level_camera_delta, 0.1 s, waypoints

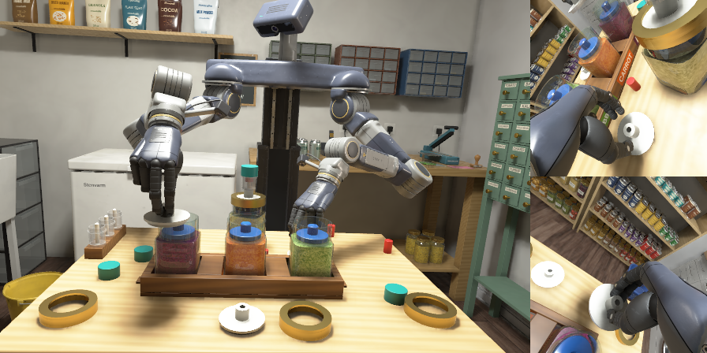R -163 180 606, 0 100 -1, 5 -1 -100, 16, tips 15 31 124, 23 62 125, 6 61 125, -10 43 56, -22 42 51. L 113 309 835, -1 100 0, 67 1 75, 43, tips 15 -18 124, 23 -76 126, 7 -76 125, -10 -40 66, -21 -39 60. Base. Camera 1187, 1 19 98, 100 -5 0

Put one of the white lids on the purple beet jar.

R500493532501500500485t501515496i499493498m500492497r500500500l501499501 L501499501500500500499t500500500i500500500m500499500r500500499l500500500 B500500500
